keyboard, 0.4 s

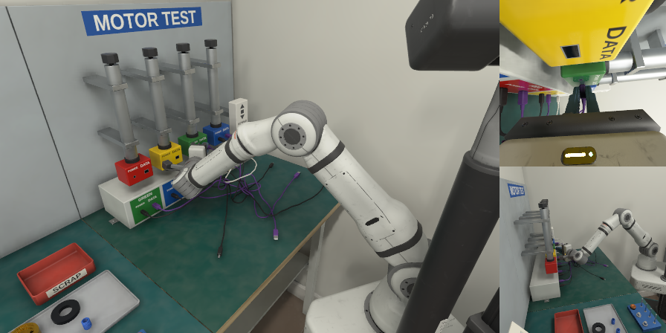R -155 452 932, 8 -1 100, 2 -100 -1, 11. Base. Camera 616, 0 49 87, 100 0 0

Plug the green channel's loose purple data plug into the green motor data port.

> a1 z19
